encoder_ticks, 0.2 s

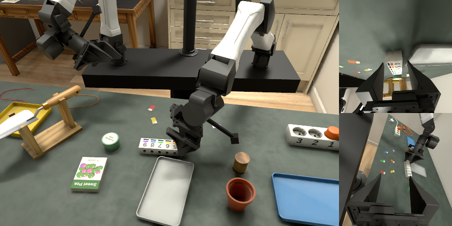R joints -32 -6 133 71 32 42, 272 -245 201, 31 81 -50, 92 -11 39, 75. L joints 29 53 63 45 59 -58, 496 -7 33, -2 -59 -81, 100 -4 1, 62. Camera 974 0 580, -75 -7 -66, -8 100 -2
1680,1981,3561,2860,2412,2526,75,2378,2647,2769,2564,2714,1389,62

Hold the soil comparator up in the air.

1680,1981,3561,2860,2412,2526,75,2380,2652,2776,2546,2714,1392,62
